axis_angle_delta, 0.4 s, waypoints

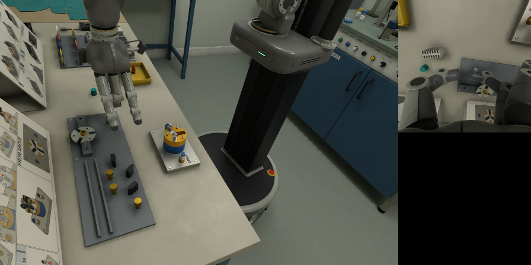R 648 13 911, -1 0 -100, 7 100 0, 17, tips 0 -21 158, 30 123 158, 0 19 160, -30 125 157. Base. Camera 841 601 1357, -51 -55 -66, -81 56 16

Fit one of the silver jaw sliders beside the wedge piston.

position: 2.4 3.1 -0.7; rotation: 0.00 -0.10 -1.00 9.2; gripper: 1.7; thumb: 0.0 0.0 0.0; index: 0.0 0.1 -0.1; middle: 0.0 -0.1 0.0; ring: 0.0 0.0 0.0
base: 0.0 0.0 0.0
